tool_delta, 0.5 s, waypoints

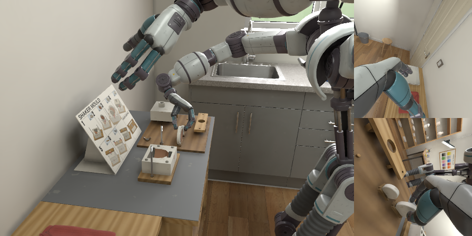R 29 695 1449, -11 74 -66, 98 0 -17, 29, tips 22 32 153, 30 80 155, 6 83 154. L -116 180 718, -75 63 20, 0 -30 96, 119, tips 21 14 152, 30 -130 154, 6 -130 154. Base. Camera 787, 0 41 91, 100 -1 0

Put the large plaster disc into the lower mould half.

R502500510500500500483t499508500i500489500m500490500 L500500499500500500500 B500500500
